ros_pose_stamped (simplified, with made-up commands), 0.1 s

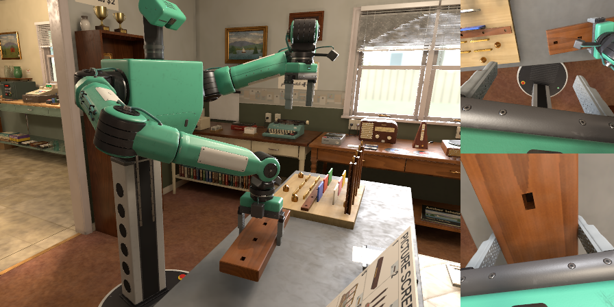R 615 -49 72, 0 0 -100, 93 36 0, 100. L 587 165 432, 0 0 -100, 0 -100 0, 110. Base. Camera 1106 -704 527, -66 71 -25, 73 68 1
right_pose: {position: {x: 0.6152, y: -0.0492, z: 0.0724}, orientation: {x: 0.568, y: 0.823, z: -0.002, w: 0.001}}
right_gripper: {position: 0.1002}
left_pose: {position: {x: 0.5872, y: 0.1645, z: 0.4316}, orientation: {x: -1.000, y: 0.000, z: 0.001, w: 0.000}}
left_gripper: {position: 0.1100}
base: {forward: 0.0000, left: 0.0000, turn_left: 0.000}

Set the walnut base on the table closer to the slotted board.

right_pose: {position: {x: 0.6019, y: -0.0121, z: 0.0764}, orientation: {x: 0.585, y: 0.811, z: 0.001, w: 0.003}}
right_gripper: {position: 0.0901}
left_pose: {position: {x: 0.5862, y: 0.1648, z: 0.4319}, orientation: {x: -1.000, y: 0.000, z: 0.001, w: 0.001}}
